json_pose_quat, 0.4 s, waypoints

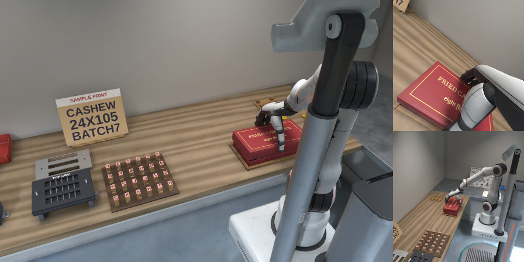R 455 -124 71, -4 0 -100, 100 1 -4, 136, tips 21 -18 173, 30 152 175, 6 150 178, -18 149 173, -40 145 147. Camera -435 537 914, 74 -29 -61, -35 -93 1
{"arm": {"position": [0.455, -0.124, 0.071], "rotation": [0.014, -0.702, -0.712, 0.016], "gripper": 0.136, "thumb": [0.021, -0.018, 0.173], "index": [0.030, 0.152, 0.175], "middle": [0.006, 0.150, 0.178], "ring": [-0.018, 0.149, 0.173], "little": [-0.040, 0.145, 0.147]}}

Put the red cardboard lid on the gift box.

{"arm": {"position": [0.454, -0.123, 0.065], "rotation": [-0.008, -0.702, -0.713, 0.008], "gripper": 0.132, "thumb": [0.021, -0.013, 0.174], "index": [0.030, 0.145, 0.177], "middle": [0.006, 0.147, 0.178], "ring": [-0.018, 0.146, 0.174]}}
